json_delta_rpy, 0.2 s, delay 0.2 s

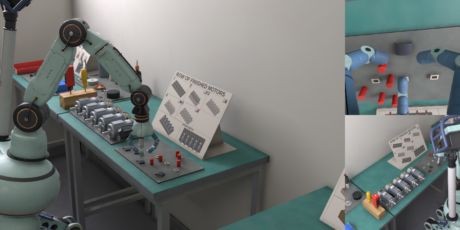R 325 -245 844, 1 0 -100, 57 82 1, 47, tips 0 -32 132, 27 16 132, -27 16 132. Base. Camera -571 -1835 1722, 51 78 -36, 84 -55 0

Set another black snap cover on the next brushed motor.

{"arm": {"position": {"x": 0.2, "y": -0.1, "z": -12.3}, "rotation": {"roll": 0.2, "pitch": 0.0, "yaw": 0.4}}}
